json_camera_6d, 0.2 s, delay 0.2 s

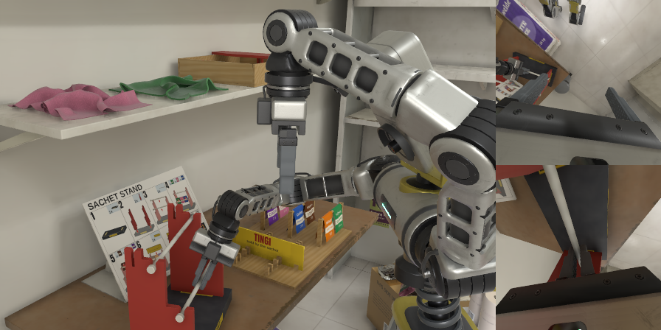R -117 288 1137, -39 91 9, 91 40 -7, 9. L 57 11 720, -1 95 31, -4 31 -95, 110. Base. Camera 774, 1 -95 -31
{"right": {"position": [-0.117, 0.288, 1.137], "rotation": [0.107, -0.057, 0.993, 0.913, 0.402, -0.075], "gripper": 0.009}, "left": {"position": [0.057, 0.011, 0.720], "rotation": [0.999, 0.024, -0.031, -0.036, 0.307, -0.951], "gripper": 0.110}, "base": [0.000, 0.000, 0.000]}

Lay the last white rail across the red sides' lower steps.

{"right": {"position": [-0.117, 0.288, 1.137], "rotation": [0.107, -0.057, 0.993, 0.913, 0.402, -0.075], "gripper": 0.000}, "left": {"position": [0.057, 0.011, 0.720], "rotation": [0.999, 0.023, -0.031, -0.036, 0.307, -0.951], "gripper": 0.110}, "base": [0.000, 0.000, 0.000]}
